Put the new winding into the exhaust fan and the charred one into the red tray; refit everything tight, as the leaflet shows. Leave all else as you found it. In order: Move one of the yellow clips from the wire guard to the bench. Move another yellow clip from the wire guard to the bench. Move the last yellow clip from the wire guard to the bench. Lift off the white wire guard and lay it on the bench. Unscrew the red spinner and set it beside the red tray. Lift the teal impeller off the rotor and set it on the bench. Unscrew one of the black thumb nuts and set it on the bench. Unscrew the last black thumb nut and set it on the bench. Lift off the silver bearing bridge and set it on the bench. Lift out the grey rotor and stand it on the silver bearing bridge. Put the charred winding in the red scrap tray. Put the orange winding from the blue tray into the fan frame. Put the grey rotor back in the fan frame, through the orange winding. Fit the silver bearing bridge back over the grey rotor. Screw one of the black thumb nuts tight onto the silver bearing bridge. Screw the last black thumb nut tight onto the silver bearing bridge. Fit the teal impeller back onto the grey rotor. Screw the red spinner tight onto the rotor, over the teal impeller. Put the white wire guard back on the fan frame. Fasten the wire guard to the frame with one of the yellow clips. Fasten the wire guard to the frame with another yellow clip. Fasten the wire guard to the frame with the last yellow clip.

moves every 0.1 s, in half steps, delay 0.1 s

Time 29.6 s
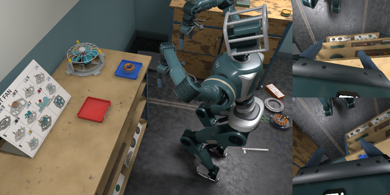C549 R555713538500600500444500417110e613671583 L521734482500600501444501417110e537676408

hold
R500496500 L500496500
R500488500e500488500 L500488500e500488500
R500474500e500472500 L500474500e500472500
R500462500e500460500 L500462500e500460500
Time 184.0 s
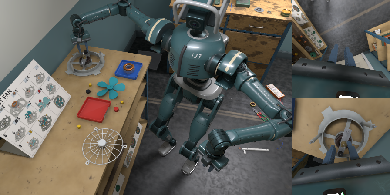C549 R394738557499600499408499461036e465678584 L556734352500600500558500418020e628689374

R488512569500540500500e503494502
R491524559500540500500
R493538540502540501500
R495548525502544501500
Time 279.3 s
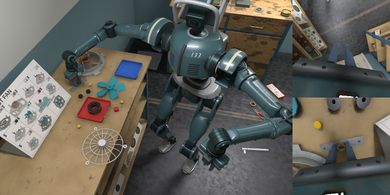C549 R386767510500600500440500420026e443700558 L557734353500600500559500419020e629688376

R500498500
R500492500
R502482501
R500454504500492500500
R499430509500484500500
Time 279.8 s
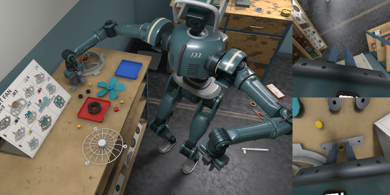C549 R386764510500600500441500419025e443699558 L557734353500600500559500419020e629688376

R501412519500480500500
R504408530500480500500
R504412537500480500500
R503420543500482500500
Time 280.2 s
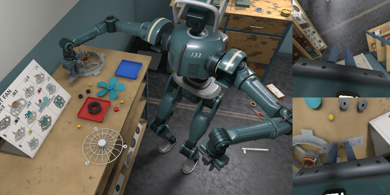C549 R386747515499600500453499412025e444694562 L557734353500600500559500419020e629688376

R505436551501482498500
R506450561501480498500
R506468573500480500500
R506482582500480500500
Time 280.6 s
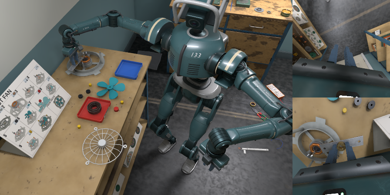C549 R388734526500600500466500406025e448689568 L557734353500600500559500419020e629688376

R506494594500480500500
R507498599500482500500e539474544
R509500600500482500500
R509504593500482500500
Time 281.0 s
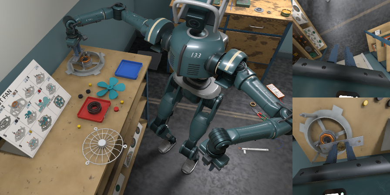C549 R389733546500600499479499402025e456682578 L557734353500600500559500419020e629688376

R507514583503480499500
R504522565503482499500
R501526538500488500500
R502526513
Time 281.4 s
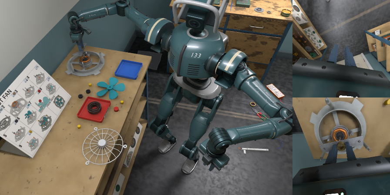C549 R390737561500600500492500400025e462678583 L557734353500600500559500419020e629689376

R502516501
hold
hold
R501504498
R499512497
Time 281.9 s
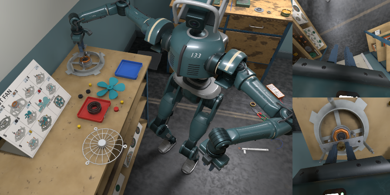C549 R390740562500600499493499400025e462678583 L557734353500600500559500419020e629689376

R499520497502500501500
R498524499
R500526500
R500528500
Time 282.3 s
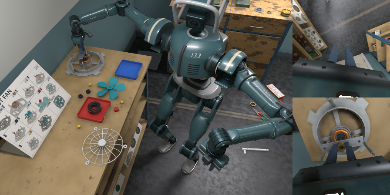C549 R390743561499600500493500400025e462678583 L557734353500600500559500419020e629689376

R500528500
R502526501
R500518500
R500512500
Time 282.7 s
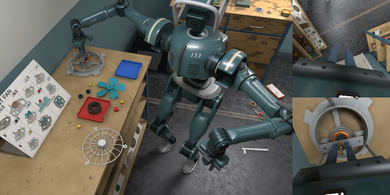C549 R390749561499600500493500400025e461679582 L557734353500600500559500419020e629689376

R500508500
R500506500
hold
hold
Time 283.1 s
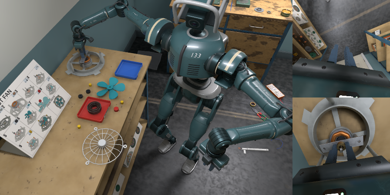C549 R390752561499600500493500400025e461679582 L557734353500600500559500419020e629689376

R500500500
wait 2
R500508500
R502518501
R500520500
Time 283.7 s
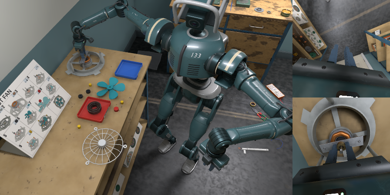C549 R390753561499600500493500400025e461679582 L557734353500600500559500419020e629689376

R500512500
R500504500
hold
hold
R500504500501500498510
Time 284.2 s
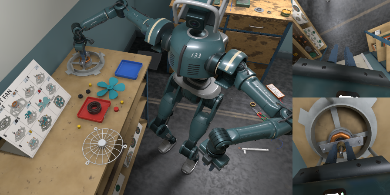C549 R390755561499600500493500400025e460680581 L557734353500600500559500419020e629688376

R500504500501500498508
hold
hold
R500490500
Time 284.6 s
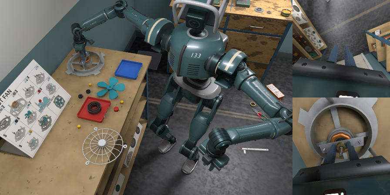C549 R390756561500600500493500400033e460680581 L557734353500600500559500419020e629689376

R500476500
R501448498500500500505
R500418496500502500500
R501410482
